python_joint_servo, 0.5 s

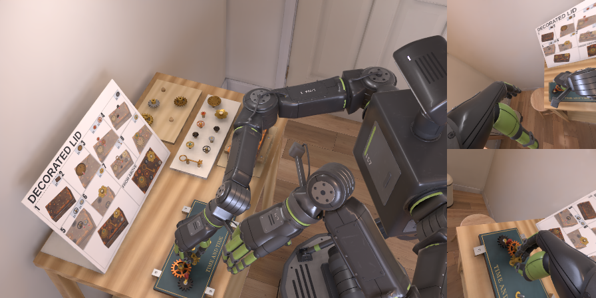R joints 87 2 -87 72 -127 75 -116, 579 92 54, 0 -1 -100, 99 17 0, 6, tips 14 35 124, 24 57 125, 6 55 125, -10 43 56, -22 42 51. L joints 117 50 -73 104 -95 103 -124, 459 229 326, 0 0 -100, -100 -8 0, 96, tips 15 12 123, 21 -106 124, 4 -106 125, -13 -107 122, -28 -104 102. Torso joints 352. Base. Camera 594 633 1148, -10 -62 -78, -99 15 1
right.servo_j([1.517, 0.028, -1.521, 1.254, -2.218, 1.303, -2.017])
right.gripper.move(0.006)
right.move_thumb(0.014, 0.035, 0.124)
right.move_index(0.024, 0.057, 0.125)
right.move_middle(0.006, 0.055, 0.125)
right.move_ring(-0.010, 0.043, 0.056)
right.move_little(-0.022, 0.042, 0.051)
left.servo_j([2.050, 0.875, -1.277, 1.816, -1.665, 1.797, -2.167])
left.gripper.move(0.096)
left.move_thumb(0.015, 0.012, 0.123)
left.move_index(0.021, -0.106, 0.124)
left.move_middle(0.004, -0.106, 0.125)
left.move_ring(-0.013, -0.107, 0.122)
left.move_little(-0.028, -0.104, 0.102)
torso.move(0.352)
base.move(0.000, 0.000, 0.000)

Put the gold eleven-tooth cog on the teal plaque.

right.servo_j([1.496, 0.026, -1.538, 1.250, -2.236, 1.283, -2.006])
right.gripper.move(0.000)
right.move_thumb(0.014, 0.045, 0.121)
right.move_index(0.023, 0.052, 0.124)
right.move_middle(0.006, 0.050, 0.122)
